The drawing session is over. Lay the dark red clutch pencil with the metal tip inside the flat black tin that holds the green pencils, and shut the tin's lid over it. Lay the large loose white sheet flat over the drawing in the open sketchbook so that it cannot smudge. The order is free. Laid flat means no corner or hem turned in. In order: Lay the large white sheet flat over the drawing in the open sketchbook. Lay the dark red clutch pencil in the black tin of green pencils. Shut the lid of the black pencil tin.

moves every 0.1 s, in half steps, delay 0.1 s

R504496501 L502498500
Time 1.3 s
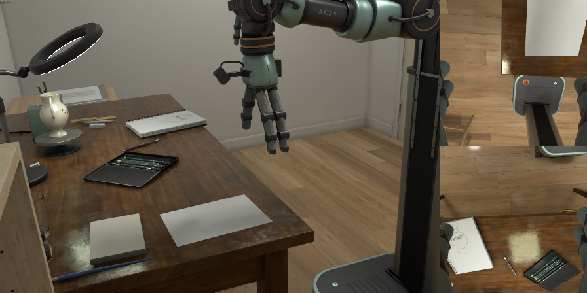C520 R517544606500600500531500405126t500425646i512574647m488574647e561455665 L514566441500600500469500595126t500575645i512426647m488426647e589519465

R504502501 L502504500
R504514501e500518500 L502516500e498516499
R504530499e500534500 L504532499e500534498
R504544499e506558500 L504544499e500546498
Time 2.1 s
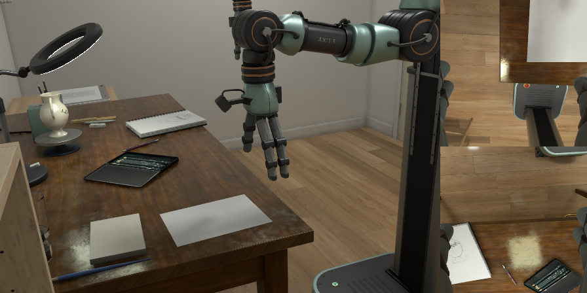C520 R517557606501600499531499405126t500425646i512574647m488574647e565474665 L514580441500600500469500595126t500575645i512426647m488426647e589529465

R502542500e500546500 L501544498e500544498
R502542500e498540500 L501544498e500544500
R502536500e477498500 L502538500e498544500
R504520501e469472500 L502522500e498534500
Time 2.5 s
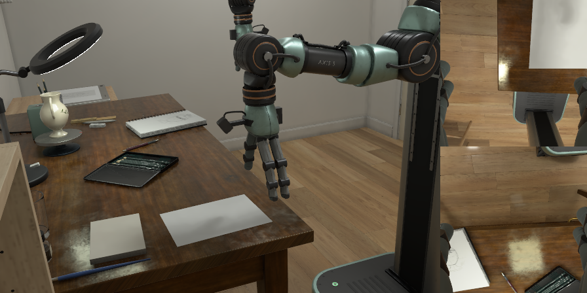C520 R517567606500600500531499405126t500425646i512574647m488574647e565484665 L514589441500600500469500595126t500575645i512426647m488426647e589539465

R504506499e483480498
hold
hold
hold
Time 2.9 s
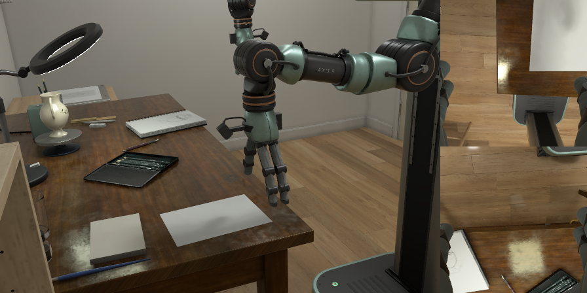C520 R517569606500600500531500405126t500425646i512574647m488574647e561480665 L514591441500600500469500595126t500575645i512426647m488426647e589543465

hold
L498500500498512499500t500492500i500508500m500508500
L492500502494526500500t500488500i500512500m500512500
L485500506487542499500t500489500i500512500m500512500
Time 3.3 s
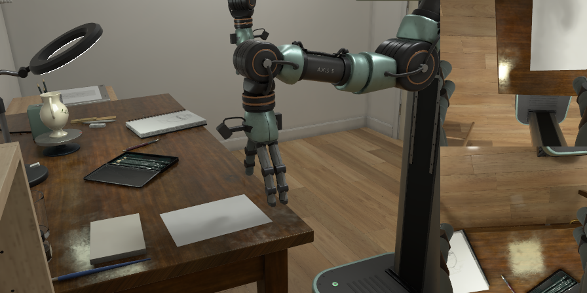C520 R517569606501600500531500405126t500425646i512574647m488574647e562480665 L514591441501600499475501597124t500571646i512430647m488430647e589543465

L481500507484554500500t500491500i500511500m500511500
L477502508482564500500t500493500i500511500m500511500
L477502506480566503500t500494500i500511500m500511500
L477504506481568505500t500494500i500511500m500511500
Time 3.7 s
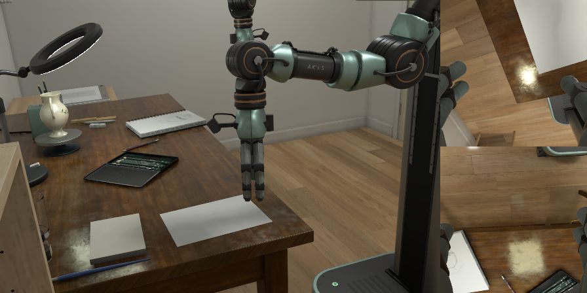C520 R517569606501600500531500405126t500425646i512574647m488574647e562481665 L509592442498599488513513598098t500559646i512445647m488445647e586543470

L477502508481568507500t500494500i500511500m500511500
L479502505482566509500t500493500i500511500m500511500
L479502507484568512500t500492500i500511500m500511500
L479504505485568514500t500491500i500512500m500512500
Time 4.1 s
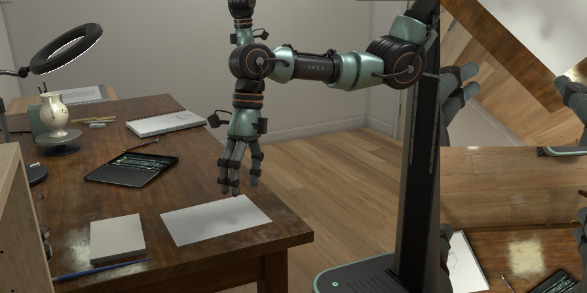C520 R517569606501600500531500405126t500425646i512574647m488574647e562481665 L504592443485596478555527579078t500552646i512457647m488457647e588544476

Re496494499 L479504505487568516500t500491500i500512500m500512500
L478502503490566517500t500491500i500512500m500512500
L478502501490568517500t500491500i500512500m500512500
L478504501492568518500t500489500i500506500m500506500
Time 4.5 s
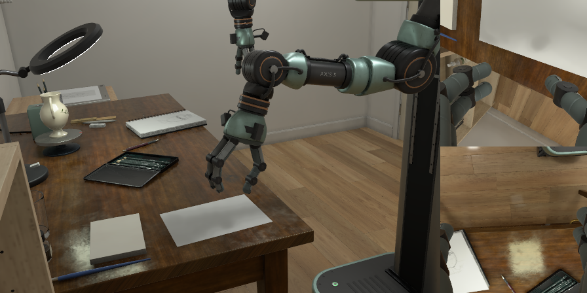C520 R517569606500600500531500405126t500425646i512574647m488574647e561480665 L498593444465592482581540542054t500542646i512470647m488470647e594547477

L478506501495568520500t500488500i500505500m500505500
L480510501497568521500t500487500
L478512501501566520500t500496499i500505499m500505499
L477518500503568520500t500488496i500511497m500511497
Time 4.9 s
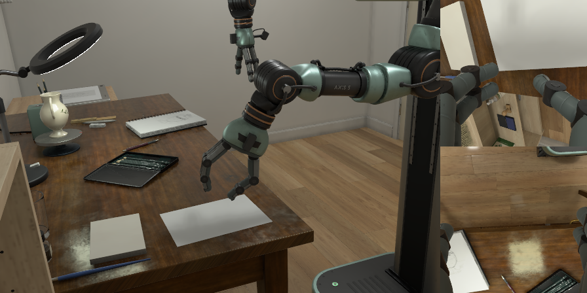C520 R517569606501600500531500405126t500425646i512574647m488574647e561480665 L493595446448585500585552500035t500528646i512476647m488476647e599549471

L475522500505568519500t500497500i500500499m500500499
L477524500506562517500i500497500m500497500
L480520501506556515500
L485514500505544513500i500497501m500497501
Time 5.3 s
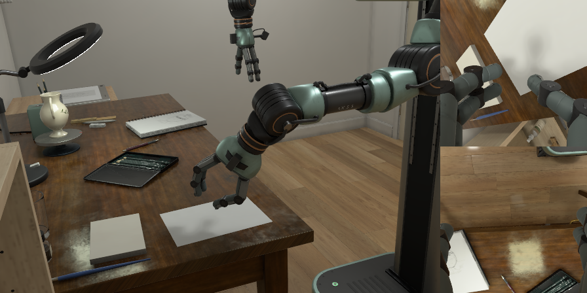C520 R517569606501600500531500405126t500425646i512574647m488574647e561480665 L487600446444578528570563465028t500524646i512479646m488479646e595545459

L492508500506530509500
L498504500503516503500
L500500502
hold
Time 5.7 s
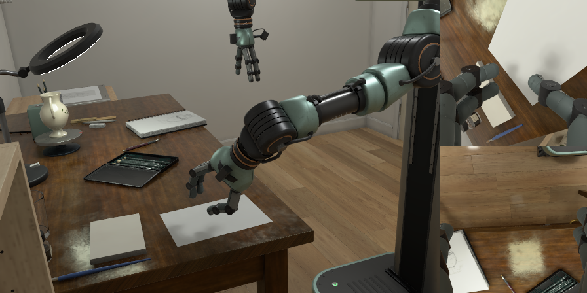C520 R517569606501600500531500405126t500425646i512574647m488574647e561480665 L485602447447574541559567455031t500524646i512477646m488477646e588540453

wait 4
L504498499
hold
hold
hold
L503516497
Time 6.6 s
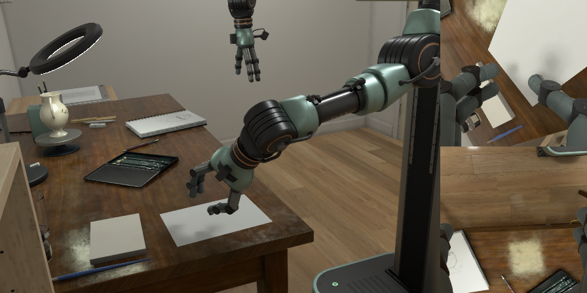C520 R517569606501600500531500405126t500425646i512574647m488574647e561480665 L485602447447574540559567455031t500524646i512477646m488477646e588540453

L503536495
L501542498
L501536498
L502520500
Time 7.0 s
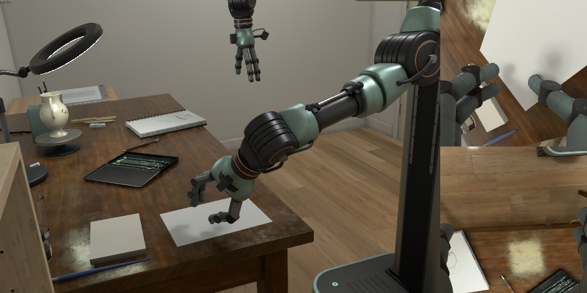C520 R517569606501600500531500405126t500425646i512574647m488574647e561480665 L485608446447574541559567455031t500524646i512477646m488477646e586538453

hold
hold
L504498499
hold
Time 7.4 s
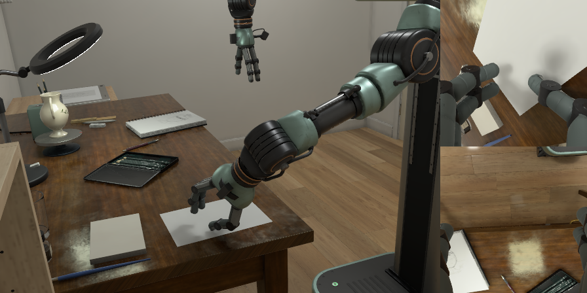C520 R517569606501600500531500405126t500425646i512574647m488574647e561480665 L485610446447574541559567455031t500524646i512477646m488477646e584537453

hold
L502500500
L502504500
L502508500
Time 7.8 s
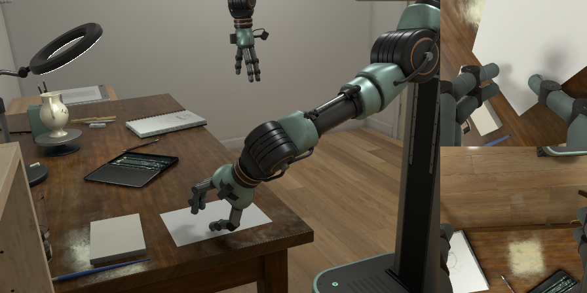C520 R517569606501600500531500405126t500425646i512574647m488574647e561480665 L485611446447574540559567455031t500524646i512477646m488477646e584537452

L502510500
L502510500
L504496499t500501500
hold
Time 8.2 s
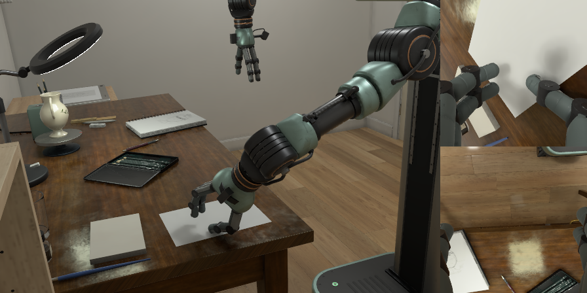C520 R517569606500600500531500405126t500425646i512574647m488574647e561480665 L485613446447574540559567455028t500522645i512477646m488477646e583536452

hold
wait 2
L502498501
hold
L503500505500502502500
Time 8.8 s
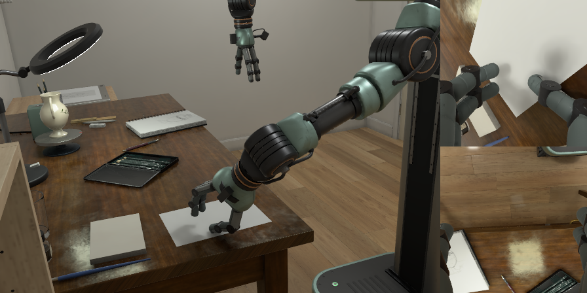C520 R517569606501600500531500405126t500425646i512574647m488574647e561480665 L485612446447574540559567455030t500524646i512477646m488477646e583536452

L504502516500506502500
L509502537500514500500
L513500559500522500500
L514500573500528500500
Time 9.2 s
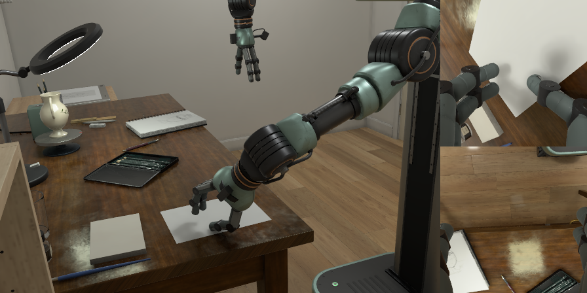C520 R517569606500600500531500405126t500425646i512574647m488574647e561480665 L486612450448574543557567452029t500523645i512477646m488477646e583537453

L513500577500528500500
L514500579500530500500
L516500579500530500500t500503501
L516498579502530500500
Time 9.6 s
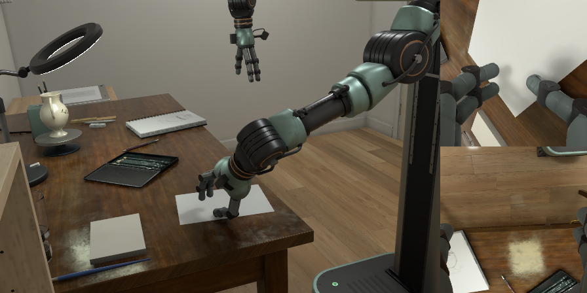C520 R517569606501600500531500405126t500425646i512574647m488574647e561479665 L488612465458574552546567442028t500522645i512477646m488477646e582538459

L516498579502530500500t500504501
L516498581500532500500
L516500579500532500500t500504501
L515500577500530500500
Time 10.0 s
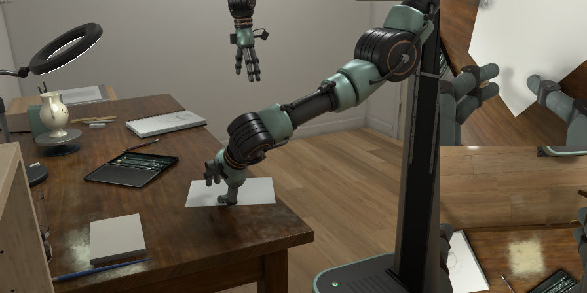C520 R517569606501600500531500405126t500425646i512574647m488574647e561479665 L491612482470574560533567433029t500523645i512477646m488477646e580538466

L516500579500530500500t500504501
L518500580500530500500
L517498576500530500500t500505501
L514500565500526500500
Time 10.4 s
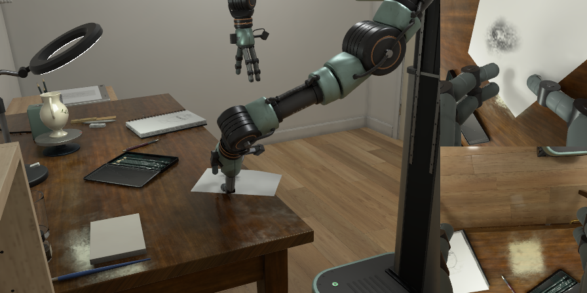C520 R517569606500600500531500405126t500425646i512574647m488574647e561479665 L494612498483574565517567428029t500523645i512477646m488477646e575534472

L511500551502520500500
L509500527
hold
L506500499500500500500
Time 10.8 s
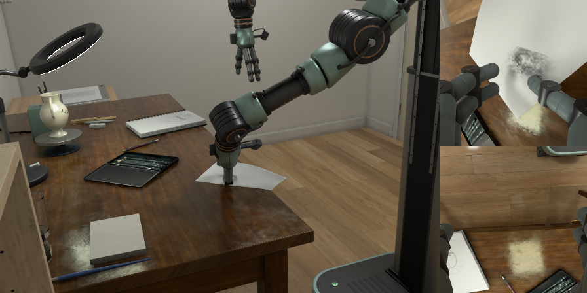C520 R517569606501600500531500405126t500425646i512574647m488574647e561479665 L496612509493574567507567426030t500524645i512477646m488477646e569529475

hold
R504498499t500505500i500495500m500495500e509518502 Lt500505502
R504506491496504499500t500512500i500488500m500488500e535576501 L508500500500504500500
R505514480489506497500e549610496 L513500501500506500500
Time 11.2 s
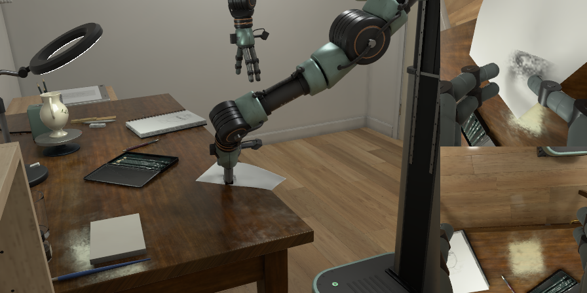C520 R517569606500600500531500405126t500426646i512573647m488573647e561480665 L496612509493574567507567426030t500524645i512477646m488477646e569530476

R506524467483508496500t500510499i500490499m500490499 L517500502500508500500
R509534454476512494500t500507499i500489499m500489499 L519500501500510500500
R512544441471516493500t500506500i500489500m500489500 L515500500500510500500
R513548437467518494500t500506500i500488500m500488500
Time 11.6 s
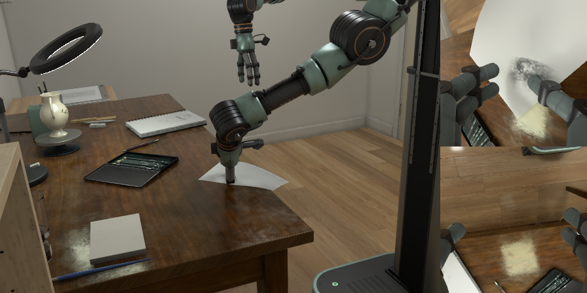C520 R518574599504599488525487404102t500439645i512558647m488558647e571503662 L498612510497574567502567426030t500524646i512477646m488477646e570530476

R513550437466518496500t500506500i500487500m500487500 Lt500505501
R513550437466518496500t500507500i500488500m500488500
R513550437467518498500t500508500i500488500m500488500
R513552437467518498500t500509500i500488500m500488500
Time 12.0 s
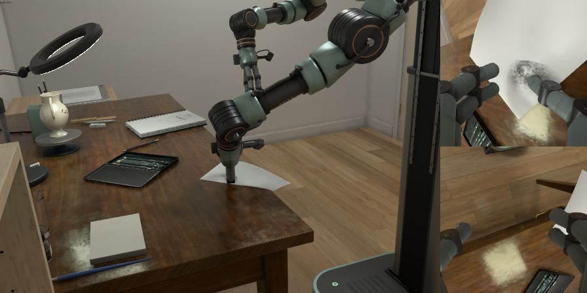C520 R520584586505593465512464407080t500446645i512544646m488544646e581521654 L499612510499574567500567426030t500524646i512477646m488477646e569529476

R513552437467518500500t500509500i500488500m500488500 L505502497
R513550435467518500500t500509500i500495500m500495500
R513550435465518500500t500509500i500495500m500495500
R513550437466518502500t500512500i500496500m500496500
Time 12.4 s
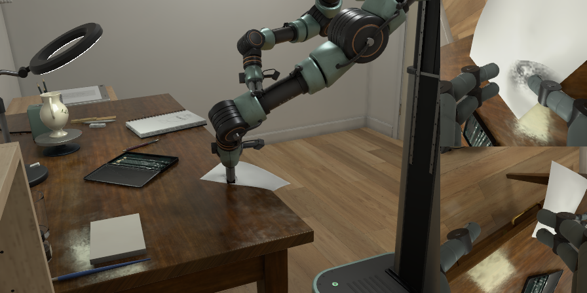C520 R523595572500582443500443418058t500457645i512531647m488531647e592534643 L499612510499574567500567426030t500524646i512477646m488477646e568529476

R513552437466518504500t500512500 Lt500505501
R513552437468518504500t500508499i500493499m500493499
R507552436467518506500t500502500i500499500m500499500
R501550438467518508500t500506499i500496499m500496499
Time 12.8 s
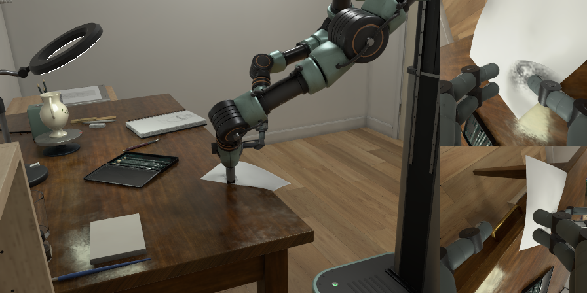C520 R525606559490566425491425435041t500469645i512527646m488527646e602543630 L499612510499574567500567426030t500524645i512477646m488477646e568529476

R496548441469518508500t500501500i500502500m500502500
R493546446471518507500
R488540453475514506500
R491530465481510507500
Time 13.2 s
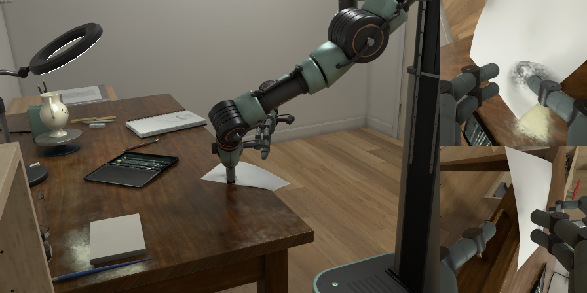C520 R524616547477546414488411455038t500472645i512526646m488526646e604549615 L499612510499574567500567426030t500524645i512477646m488477646e568529476

R495518479489506505500 Lt500506501
hold
hold
hold
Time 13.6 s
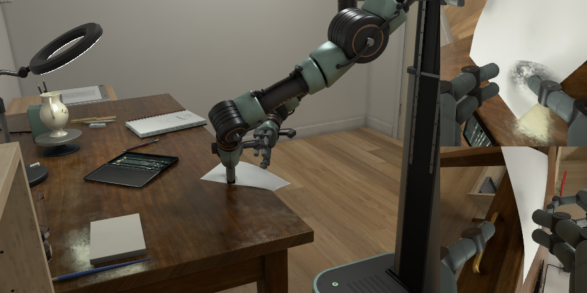C520 R522620542471537412489407464039t500471645i512527646m488527646e601551608 L499612510499574567500567426030t500524645i512477646m488477646e568529476

hold
hold
R502496500
hold
hold
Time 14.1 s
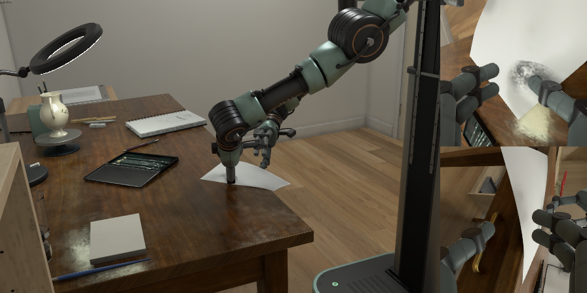C520 R522620542472538412489407464039t500471645i512527646m488527646e602551608 L499612510499574567500567426030t500524645i512477646m488477646e568529476

hold
R496498484
R490498469
R485498458500498500500
R485498458 Lt500505502
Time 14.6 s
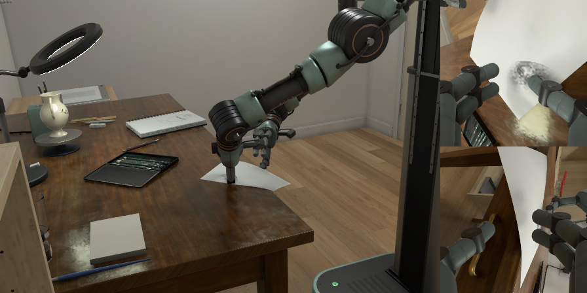C520 R521620539472538412489407464039t500471645i512527646m488527646e601552606 L499612510499574567500567426030t500524645i512477646m488477646e568529476

R486496462500498500500
R490498468
R495498481
R498498492
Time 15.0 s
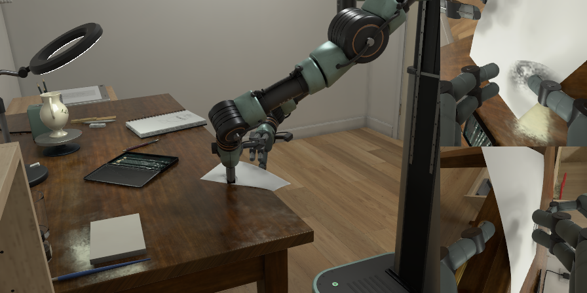C520 R518620531473538411489407464039t500471645i512527646m488527646e598553600 L499612510499574567500567426030t500524646i512477646m488477646e568529476

hold
Lt500506501
Rt500508501i500491501m500491501
Rt500517500i500488501m500488501
Rt500518500i500487501m500487501
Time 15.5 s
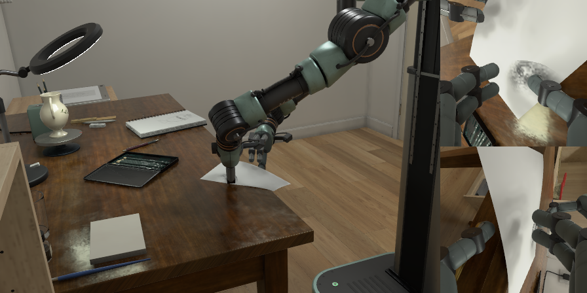C520 R518620530473538411489407464038t500472645i512527646m488527646e598553600 L499612510499574567500567426030t500524646i512477646m488477646e568529476

Rt500515499i500486499m500486499
Ri500488498m500488498
hold
hold
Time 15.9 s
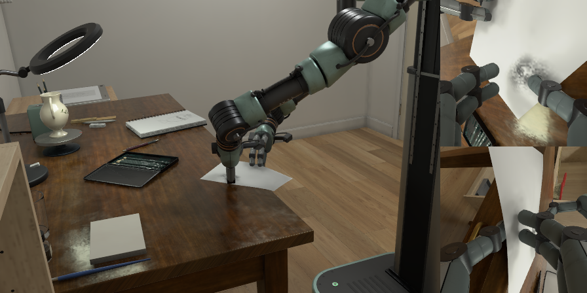C520 R518620530473538411489407464003t500491645i512511647m488511647e598553600 L499612510499574567500567426030t500524645i512477646m488477646e568529476

hold
hold
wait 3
L505480495
L506460490t500505501
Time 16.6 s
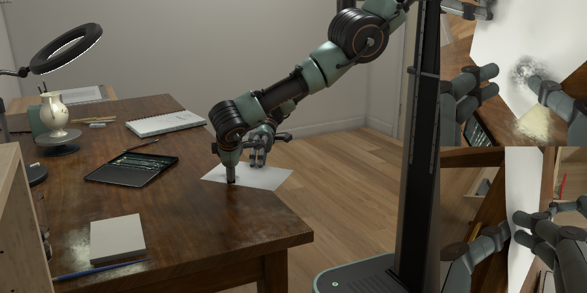C520 R518620530473538411489407464000t500492645i512507646m488507646e598553600 L499612510499574567500567426030t500524645i512477646m488477646e568529476

L510446475498494500500t500501500
L516444455498492500500t500496499
L522442439496488499500
L524440424494486500500
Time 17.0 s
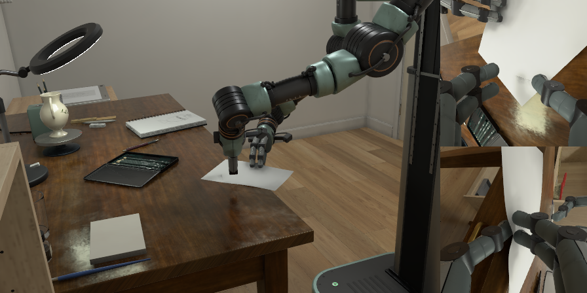C520 R518620530473538411489407464000t500492645i512507646m488507646e598553600 L501603505497575566502566425034t500528646i512477646m488477646e579538478

R501490498 L528438415493484498500t500498500
R499472496 L531434408493484498500
R498452492 L532434412494484500500
R495438489 L536434413492482500500
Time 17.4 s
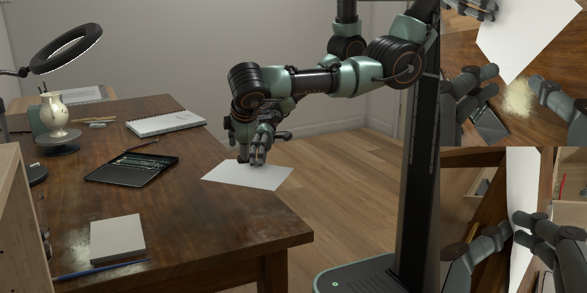C520 R518618530473538411489407464000t500492645i512507646m488507646e599553600 L506591488491578561512562422030t500524646i512477646m488477646e588544473

R494428483 L543436417491480498500
R487420474 L548438422489480497500
R480410470500502500500 L553438425488480495500
R471404476502508500500 L560438427488478495500
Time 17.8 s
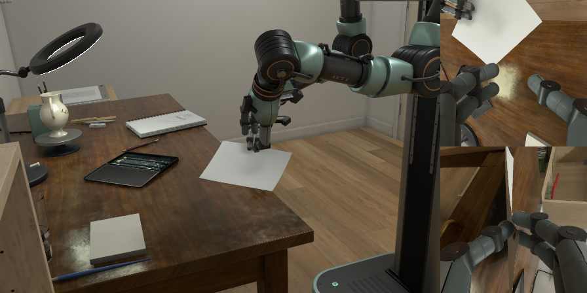C520 R516604526473538412489407464000t500492645i512507645m488506645e603553600 L514578471483582554523557421030t500524646i512477646m488477646e598547463

R466406494504516499500 L567438432488476495500
R464420528506528499500 L573440436488476495500
R462434555506538499500 L573440436488476493500
R461444567504540501500 L573440438488474493500
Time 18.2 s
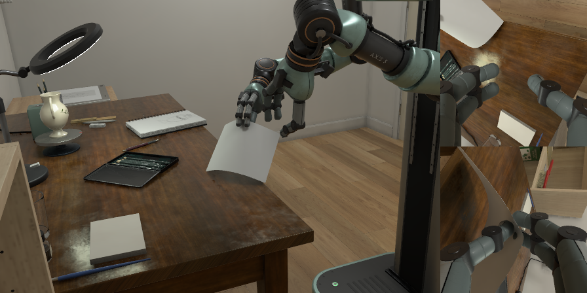C520 R509586525464541416484409462000t500492645i512507645m488506645e605552600 L527565456478587543538549421030t500524646i512477646m488477646e610547449

R462446569502540501500 L572440441488474493500
R462450571498538500500 L570444441489476490500
R464454571496536501500 L561450448492480492500
R466458568494532501500 L544462462494486493500
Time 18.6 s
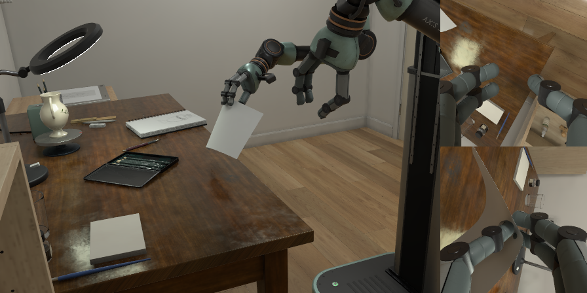C520 R500574540442542430474409466000t500492645i512506645m488506645e608550610 L542554443476592531555539426030t500524646i512477646m488477646e626537427

R466458568492530502500 L531474476495490495500
R468462568492524500500 L514488490
R468464568493520498500
R469466565495518495500
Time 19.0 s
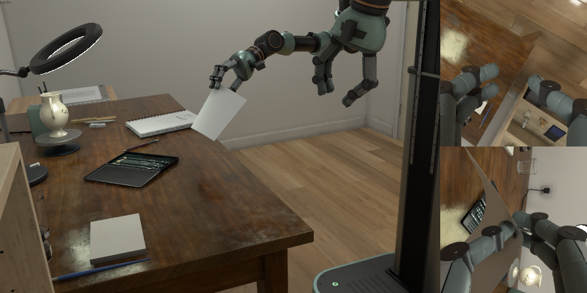C520 R493566554429539441469408476000t500492645i512506645m488506645e605545624 L549548437477594526562534429030t500524646i512477646m488477646e635524414

R470468561498518490500
R471468559502520483500
R471466559505524478500
R470466561507530478500
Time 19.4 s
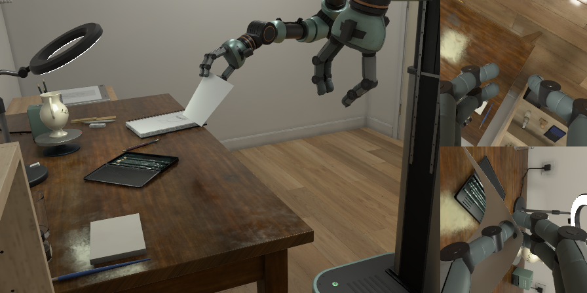C520 R486560566426544450460410481000t500492645i512506645m488506645e594535642 L548548437477594526561535429030t500524646i512477646m488477646e635524414

R470466561508534482500
R471466565507540486500
R471468565504542493500
R471468565503542497500
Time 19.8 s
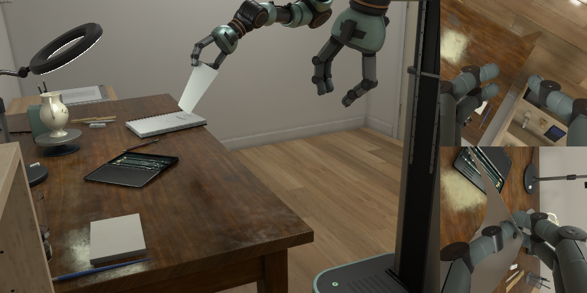C520 R479553580423556470444418488000t500492645i512506645m488506645e582525652 L548548437477594526561534429030t500524646i512477646m488477646e635524414

R471470567502542501500
R469470567503542505500
R469470567504542507500
R469472567504542507500
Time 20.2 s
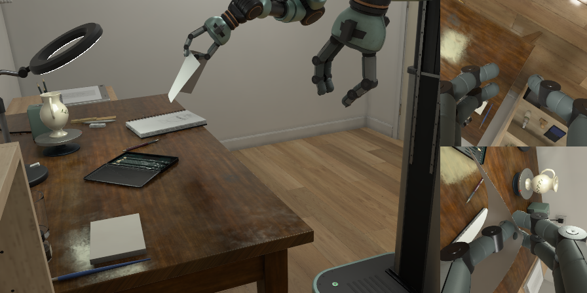C520 R472547594418557495443418503000t500492645i512506645m488506645e577523652 L548548437477594526561535429030t500524646i512477646m488477646e635524414

R469472567504540507500
R469474565504540507500
R468472568504542507500
R468474568503542505500
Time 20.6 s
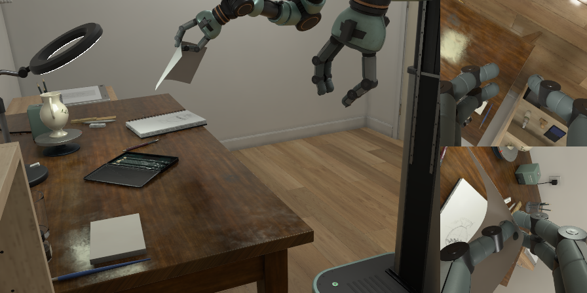C520 R465542608417553520450415517000t500492645i512506645m488506645e573528647 L548548437477594526561535429030t500524646i512477646m488477646e635524414

R468472568505540505500
R466474568505540503500
R466474568505542503500
R466474568504542501500
